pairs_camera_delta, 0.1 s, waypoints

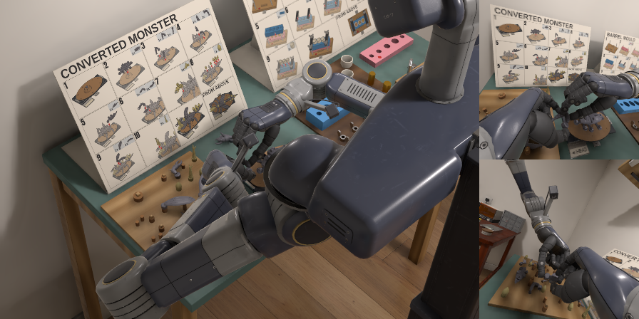R 15 -1 1679, -40 89 23, -71 -14 -69, 7, tips 15 31 125, 16 62 125, 6 44 74, -10 40 66, -22 39 60. L 5 19 1671, 51 12 85, 73 47 -50, 20, tips 14 -22 125, 15 -70 126, 7 -44 69, -10 -40 62, -21 -40 56. Base. Camera 1345, 1 -68 -73

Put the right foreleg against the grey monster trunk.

R: position x=+0 y=+2 z=+1 rotation rx=+0.1 ry=+0.0 rz=+0.0 grip=+1 thumb thumb_x=+0 thumb_y=+0 thumb_z=+0 index index_x=+0 index_y=+1 index_z=+0 middle middle_x=+0 middle_y=+0 middle_z=+0 little little_x=+0 little_y=+0 little_z=+0 | L: position x=+0 y=+0 z=+0 rotation rx=+0.0 ry=+0.1 rz=+0.3 grip=-14 thumb thumb_x=+1 thumb_y=-5 thumb_z=-1 index index_x=+0 index_y=+4 index_z=-1 middle middle_x=+0 middle_y=+0 middle_z=+0 ring ring_x=+1 ring_y=+0 ring_z=+1 little little_x=+0 little_y=+0 little_z=+0 | base forward=+0 left=+0 turn_left=+0.0
